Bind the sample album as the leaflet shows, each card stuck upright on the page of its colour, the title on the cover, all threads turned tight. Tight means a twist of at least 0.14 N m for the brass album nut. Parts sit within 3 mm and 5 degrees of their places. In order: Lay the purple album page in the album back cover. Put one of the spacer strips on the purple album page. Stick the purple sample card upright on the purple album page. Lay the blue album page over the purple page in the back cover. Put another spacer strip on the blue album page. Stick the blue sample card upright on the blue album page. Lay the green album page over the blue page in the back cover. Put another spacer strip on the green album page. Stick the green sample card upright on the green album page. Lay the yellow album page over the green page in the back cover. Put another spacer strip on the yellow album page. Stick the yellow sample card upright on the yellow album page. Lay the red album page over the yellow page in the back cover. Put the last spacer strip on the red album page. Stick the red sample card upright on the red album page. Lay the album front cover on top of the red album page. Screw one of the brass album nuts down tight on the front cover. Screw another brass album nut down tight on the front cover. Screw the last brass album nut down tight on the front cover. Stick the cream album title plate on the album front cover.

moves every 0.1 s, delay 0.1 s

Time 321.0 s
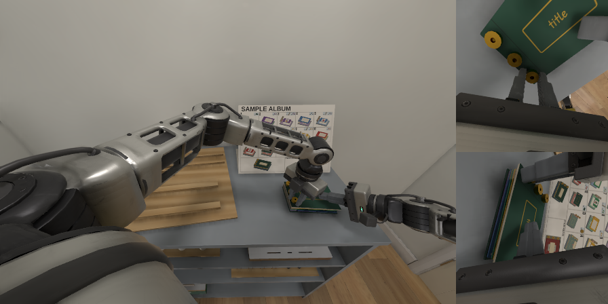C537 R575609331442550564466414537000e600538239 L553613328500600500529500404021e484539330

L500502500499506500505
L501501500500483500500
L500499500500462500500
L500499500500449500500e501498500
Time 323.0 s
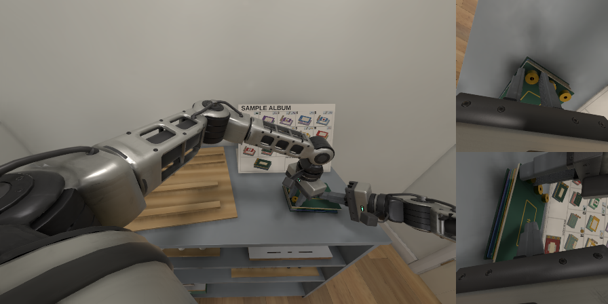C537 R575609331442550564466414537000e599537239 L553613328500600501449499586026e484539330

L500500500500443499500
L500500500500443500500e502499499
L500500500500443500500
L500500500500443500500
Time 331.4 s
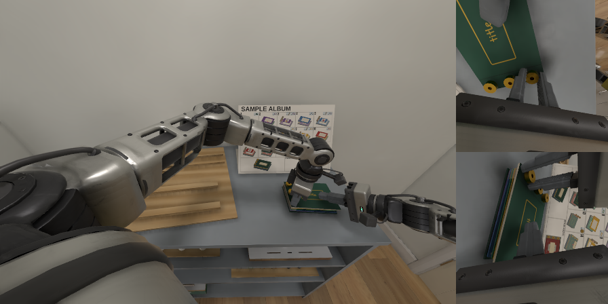C537 R575609331442550564466414537000e599538239 L553614328499600500425500434020e484540329

L500500500500557500500e499499501
L500500500500557500500
L500500500500557500500
L500500500499557500500e499499500
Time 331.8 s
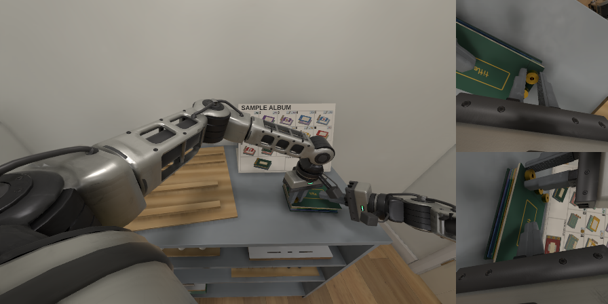C537 R575608331442550564466414537000e600537238 L553613328500600501400500501020e484539330

L500500500500557500500
L500500500500557500500
L500500500500557501500e500500500
L500500500500557501500
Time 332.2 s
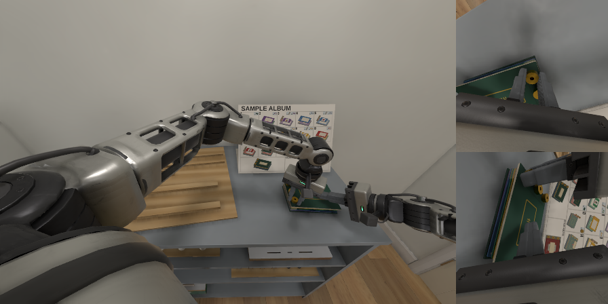C537 R575608331442550564466414537000e600537239 L553613328500600501441500581020e484539330

L500500500500558500500e501499500
L500500500500558500500
L500500500500557500500
L501500500500557500500e500500500
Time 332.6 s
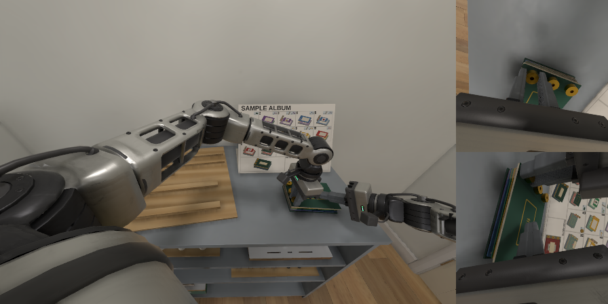C537 R575609331442550564466414537000e599538239 L553614328501600500521499598020e484540330

L501500500500557500500
L500500500500557500500
L500500500500557501500e502499499
L500500500500557501500
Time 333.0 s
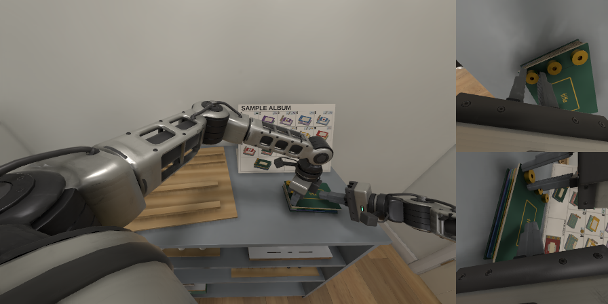C537 R575609331442550564466414537000e599537239 L553614328501600500580499559020e484539330

L500500500500557500500
L500500500499557500500e501500500
L500500500499557500500
L500500500500557500500
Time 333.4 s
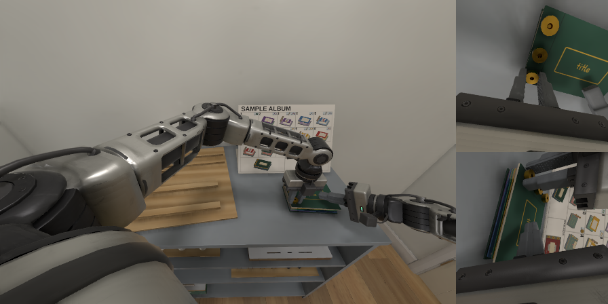C537 R575609331442550564466414537000e599538239 L554614328500600499598500481020e484540329

L500500500500557500500e500499500
L500500500500557500500
L500500500500555500500
L500500500500546500500
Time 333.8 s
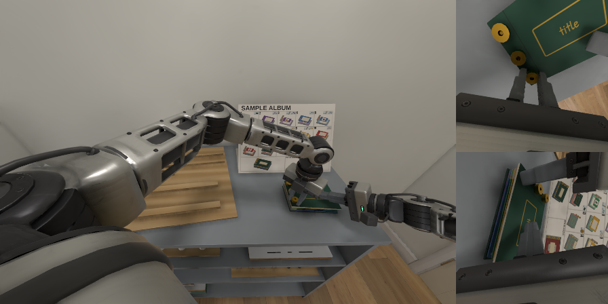C537 R575608331442550564466414537000e599537239 L553614328500600500552500415020e484539329

L500500500500532500506e500498500
L500500500500507500500
L500500500500482500500
L500500500500461500500
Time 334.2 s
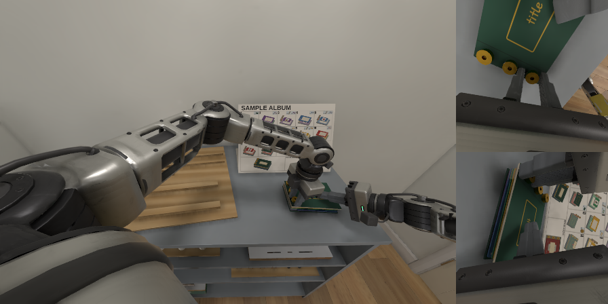C537 R575608331442550564466414537000e600537239 L553613328500600500524500403026e484539329

L500500500500449500500e499499500
L500500500500444500500
L500500500500443500500
L500501500500443500500e500499500
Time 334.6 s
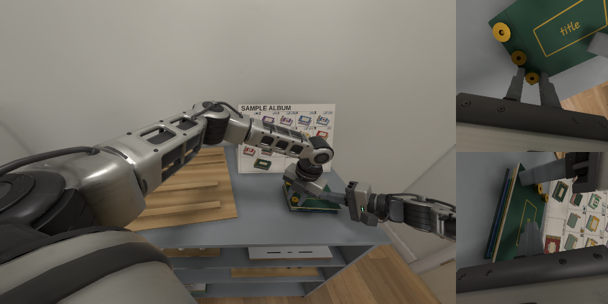C537 R575609331442550564466414537000e599537239 L554614328500600499588500453026e484540329

L500501500500443500500
L500500500501443500500
L500500500500443500500e501499500
L500500500500443500500
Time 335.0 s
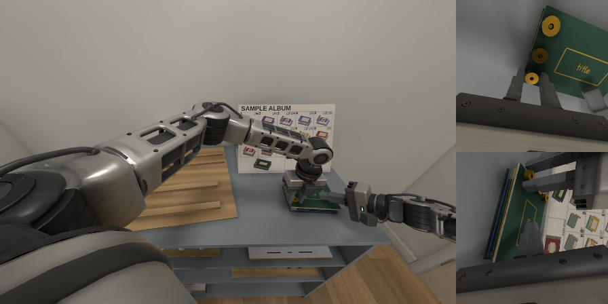C537 R575609331442550564466414537000e599538239 L553614328500600500594500534026e484540329

L500500500500443500500
L500500499500443500500e501499500
L500500500500443500500
L500499500501443500500
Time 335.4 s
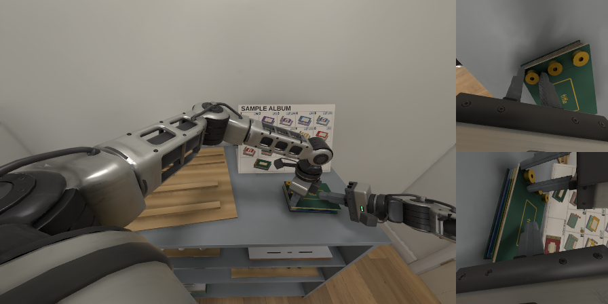C537 R575609331442550564466414537000e599538239 L554614328500600500538500592026e484539330

L500500500500443500500
L500500500500443500500e500498500
L500500501500443500500
L500500500501443500500
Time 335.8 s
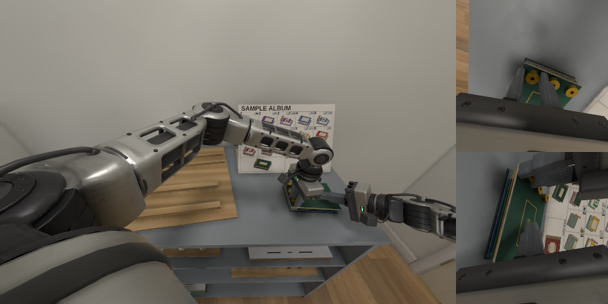C537 R575608331442550564466414537000e600537239 L553614328500600500467500594026e484539329

L500500500500443500500e499499500
L500500500500443500500
L500499500500443500500
L500500499500443500500e499499500
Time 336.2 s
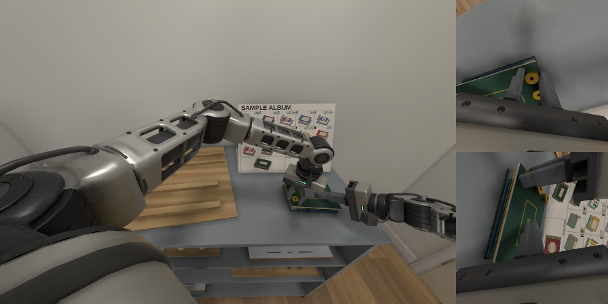C537 R575608331442550564466414537000e600537238 L554613328500600500408499539026e484539329

L500500500501443500500
L500500500501443500500
L500500500500443500500e499500500
L500500500500443499500
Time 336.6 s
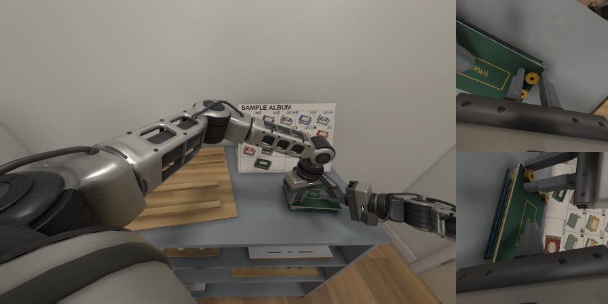C537 R575608331442550564466414537000e600537239 L553613328499600501409499459026e484539329

L500500500501445499500
L500500500500454500500e499499500
L500500500500466500500
L500500500500482500500
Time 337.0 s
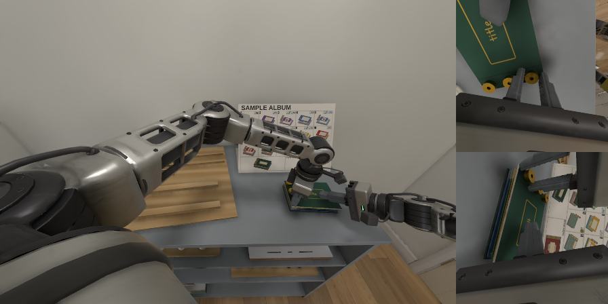C537 R575608331442550564466414537000e600537239 L553613328500600500459500409026e484539329

hold
hold
L500500500500512500492
L500500500500525500500
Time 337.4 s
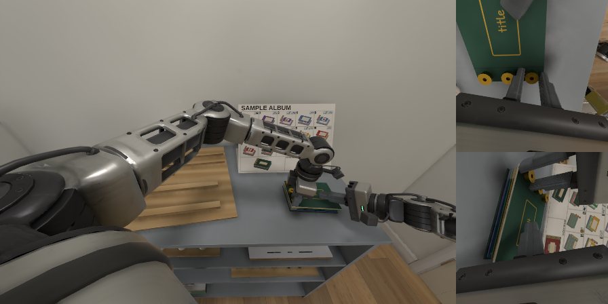C537 R575608331442550564466414537000e600537239 L553614328500600500463500407021e484539329

L500500500500540500500e500498500
L500500500500550500500
L500500500500556500497
L500500500500557500500e501500500
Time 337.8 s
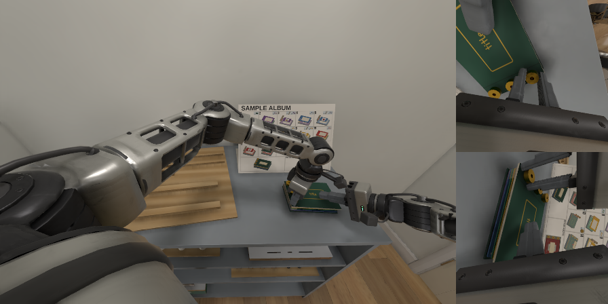C537 R575609331442550564466414537000e599537239 L553614328500600501413500451021e484539329

L500500500500557501500
L500500500500557501500
L500500500499557500500e501499500
L500500500499557500500
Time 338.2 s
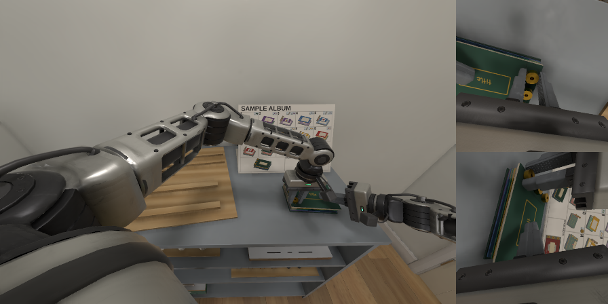C537 R575609331442550564466414537000e599538239 L553614328500600501402500521021e484539329

L500500500500557500500
L500500500500557500500
L500500500500557500500e502499500
L500500500500557500500
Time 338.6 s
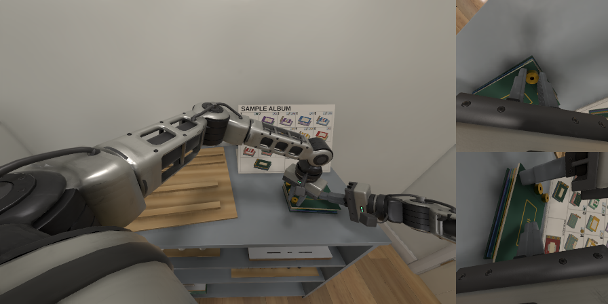C537 R575609331442550564466414537000e599538239 L554615328500600500450500586020e484540330

L500500500500558500500
L500500500500558500500
L500500500500557501500e502498499
L500500500500557501500
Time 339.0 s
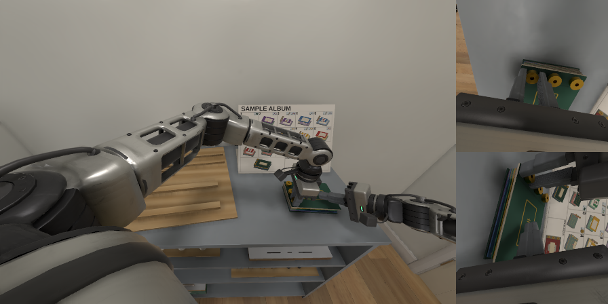C537 R575609331442550564466414537000e599538239 L554615328500600500540500592020e484540329

L500500500500557500500
L500500500500557500500
L500500500500557500500e502498500
L500500500500557500500
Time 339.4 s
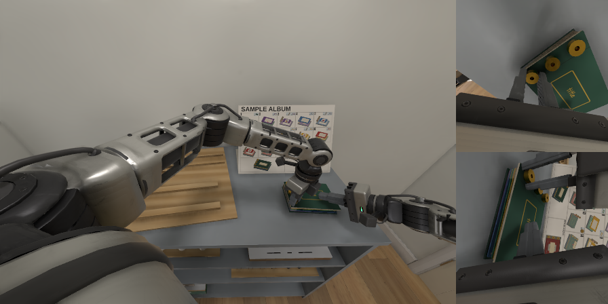C537 R575610331442550564466414537000e599538239 L553615328500600500591500542020e484540329

L500500500500557500500
L500500500499557500500
L500501500499557500500e501499500
L500501500500557500500
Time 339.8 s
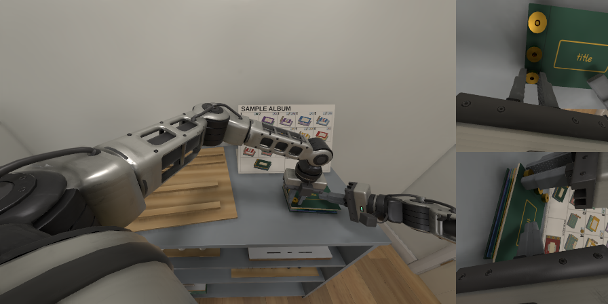C537 R575609331442550564466414537000e599538239 L553615328500600499592500461020e484540329

L500501500500558500500
L500501500500556500500
L500500500500546500500e500498500
L500500500500531500506
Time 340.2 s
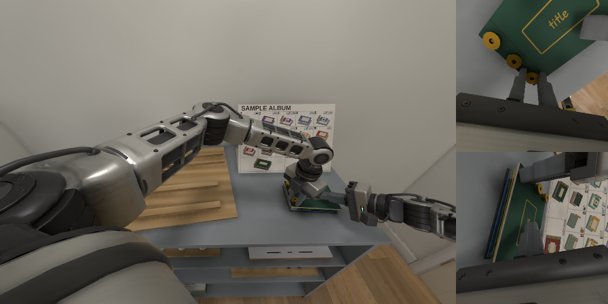C537 R575609331442550564466414537000e600537239 L553614328500600500529500404020e484540329

L500500500500506500500
L500500500500482500500
L500500500500462500500
L500500500500449500500e501499500
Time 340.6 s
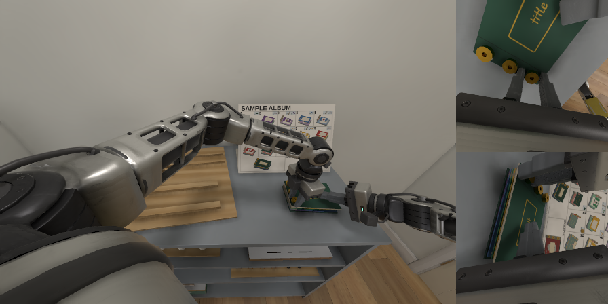C537 R575609331442550564466414537000e600537239 L553614328500600500537500407026e484540329

L500500500500444500500
L501500500500443500500
L500500500500442500500e501499500
L500500500501442500500
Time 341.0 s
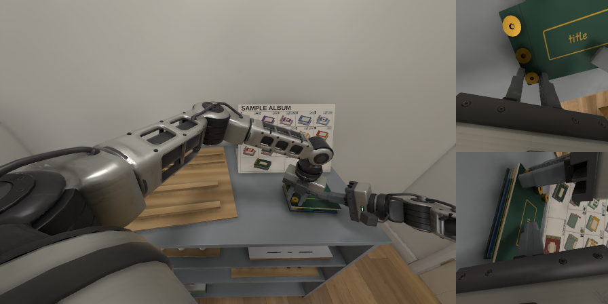C537 R575609331442550564466414537000e600537239 L553614328500600499596500473026e484540329

L500500500501443500500
L500501500500443500500e500500500
L500500500500442500500
L500499500500442500500
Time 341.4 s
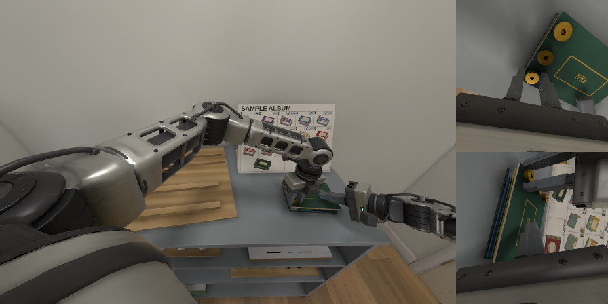C537 R575609331442550564466414537000e599537239 L553614328500600500585500553026e484539329

L500500500500443500500e500499500
L500500501500443500500
L500500500501442500500
L500500500500442500500e500499500
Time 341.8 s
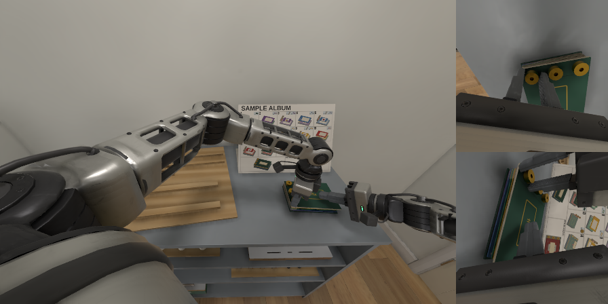C537 R575609331442550564466414537000e599537239 L554614328500600500527500596026e484540330

L500500500500443500500
L500500500500443500500
L500500499500443500500e499500500
L500500500501442500500
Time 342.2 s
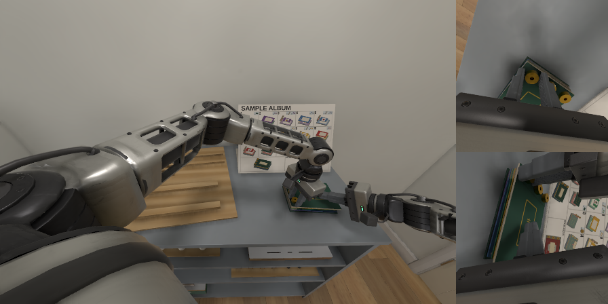C537 R575609331442550564466414537000e599537239 L553614328500600500438500579026e484540329

L500500500501442500500
L500501500500444500500e499499500
R500502500 L500500500500454500500
R500503500 L500499500500469500474
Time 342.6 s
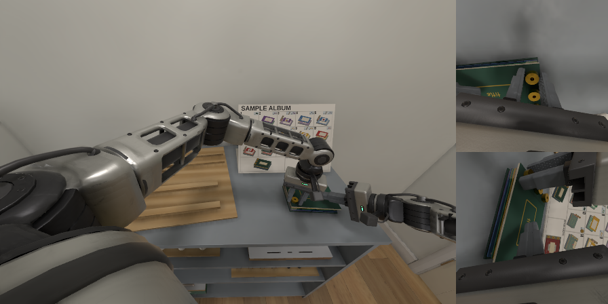C537 R575608331442550564466414537000e600537239 L553614328500600500402499519026e484539329

R500505501500501500500 L500500500500494500500
R500507501500502500500 L500500500500518500500
R500508501 L500500500500540500500e500498500
R500506500500501500500 L500501500500553500500
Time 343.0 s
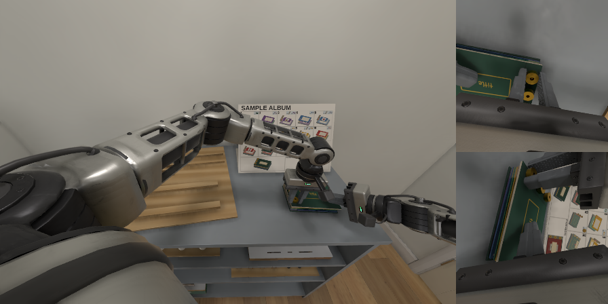C537 R575611331443550565467414538000e599540239 L553614328500600501405499530021e484539329

R499505500 L500501500500558500500
R500505500 L500501500499557500500e500500500
R501504500 L500501500499547500500
R501504500 L500501500500535500500
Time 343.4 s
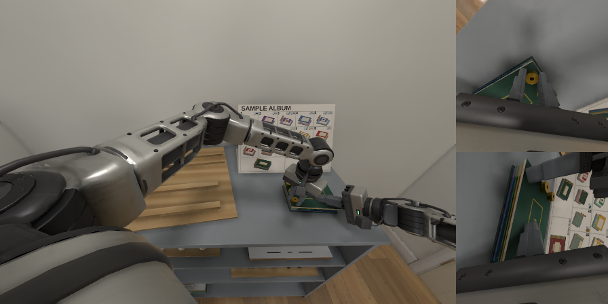C537 R575613331443550565467413538000e599541239 L553615328500600501448500585021e484540330

L500500500500519500500
hold
L500500500500501500500
hold
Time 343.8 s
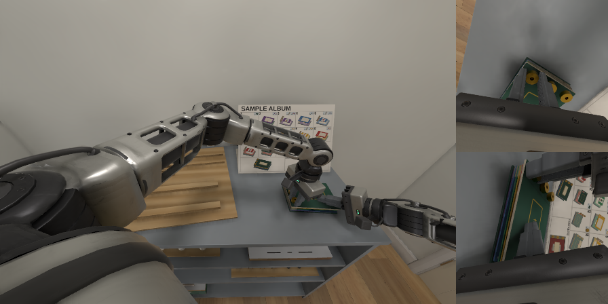C537 R575613331443550565467413538000e599541239 L553615328500600501470499595021e484540330

L500500500500502500500
L500500500500511500500
L500500500500521500500
L500500500500526500500
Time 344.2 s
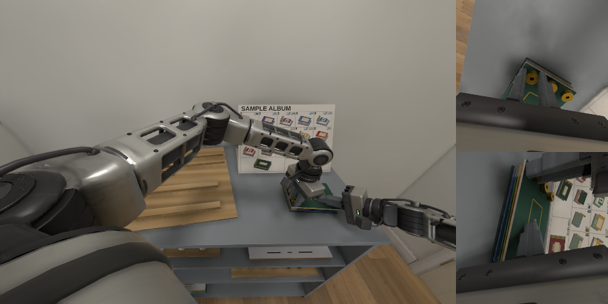C537 R575613331443550565467413537000e599541239 L553615328500600501480499598021e484540330

L500500500500527500500e502498500
L500500500499527500500
L500500500499527500500
L500500500500526501500
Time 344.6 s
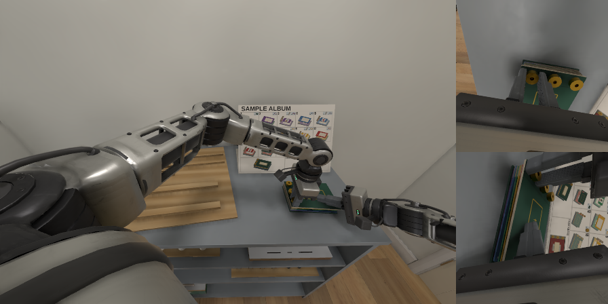C537 R575613331443550565467413537000e599542239 L554615328501600500519500598021e484540330

L500500500500526501500
L500500500500527500500
L500500500499527500500e502498500
R500500500500500500500 L500500500500500500500
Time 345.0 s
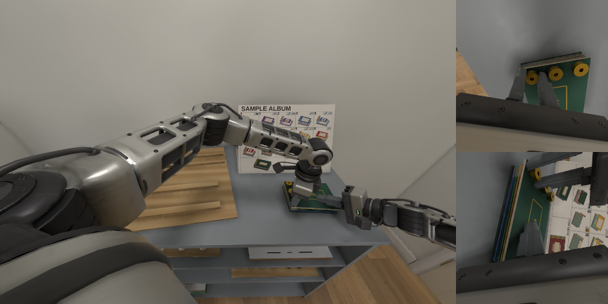C537 R575613331443550565467413537000e599542239 L553615328500600500559500581021e484540330

hold
hold
hold
hold
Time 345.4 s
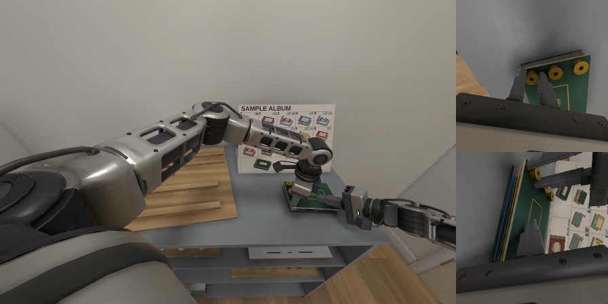C537 R575613331443550565467413537000e599541239 L553615328500600500550500586021e484540330

hold
R500501500
R500502500 L501500500500501500500
L501500500500508500500
R500503500 L501500500500516500500
L501500500500519500500
L500500500500520500500
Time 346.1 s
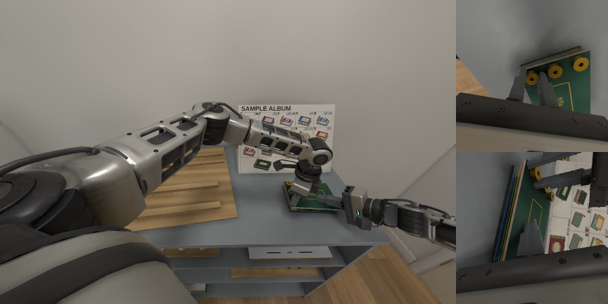C537 R575613331443549566468413537000e599542239 L553615328500600500563500578021e484540330

L500500501500520500500
L500500501500518500500
L500500501500511500500
L500500500500505500500
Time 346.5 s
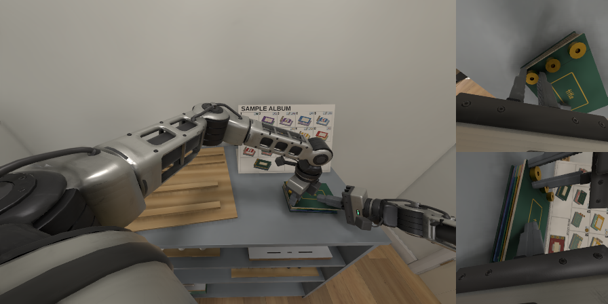C537 R575613331443549566468413537000e599542239 L554615328500600500581500558020e484540330

hold
hold
L500500500500501500510
L500500500500501500509
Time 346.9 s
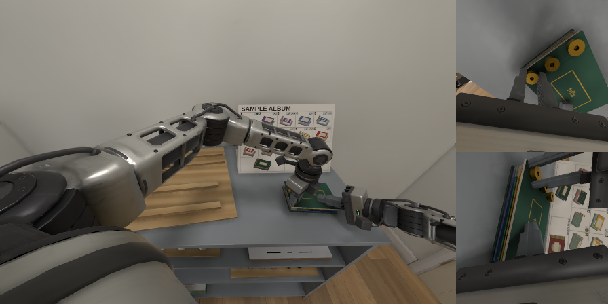C537 R575613331443549566468413537000e599542239 L553615328500600500582500558019e484540330

hold
hold
L499496501
R500501500 L498486501
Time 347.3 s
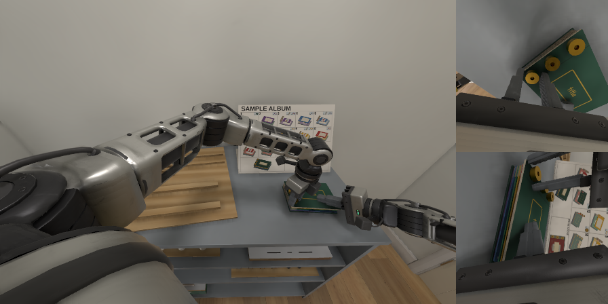C537 R575613331443549566468413537000e599542239 L553613328501600500582499557028e483540330

R500498500 L488482501500497500526
R500494500 L469486503500493500500
R502490499501500500530 L452492505500490500500
R505489496503500501500 L443496505500488500500e446489514
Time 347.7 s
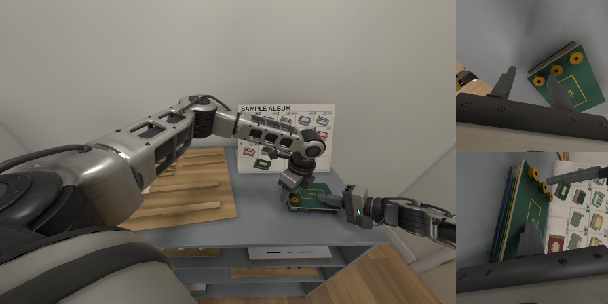C537 R575611331443549566468413537000e600540238 L542608329501600501577499564054e471536334

R512489489507499503500 L440498505500487500500
R521488481512498504500 L439498505499487501500
R527487476515498505500 L439498506499487501500
R528489473516498506500e511516472 L439499506500487500500
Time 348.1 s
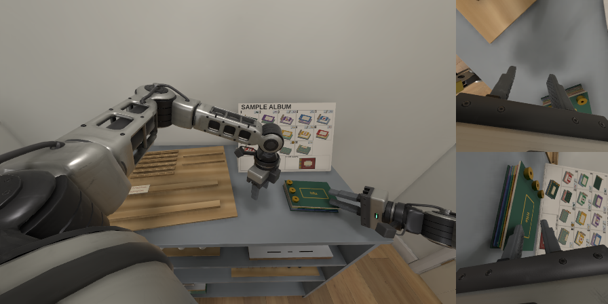C537 R583604324439536571472407523030e606542228 L516605332501600500563499577054e446532337

R526490476515498506500 L439499505500487500500
R521492480513498505500 L439499505500487501500
R515495486509498503500 L439500506499487501500
R510496491506499502500 L439499506499486500500
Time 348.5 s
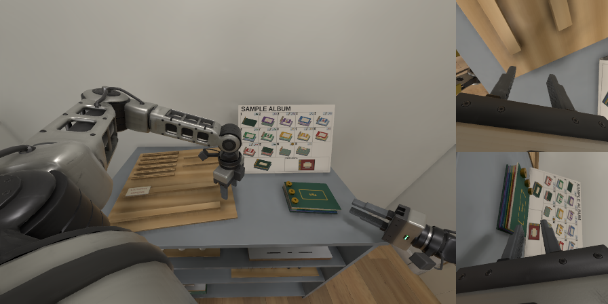C537 R592603315435518574478403504030e608549220 L490607334501600500547499588054e420533329

R505497495 L439499506500486500500
R502499498501500501500 L439499505500487501500
L440498505500487501500
L440498506500487501500
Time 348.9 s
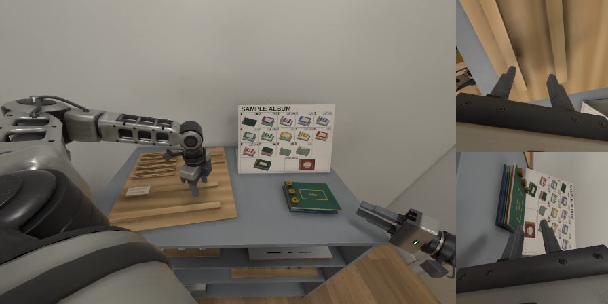C537 R594602314435515574479402501030e608550220 L461606337501600501526499596054e398534313

L439499506500487500500
L439499505500487500500e471504452
L439499505500487501500e475505453
L440499506499487501500e481505458
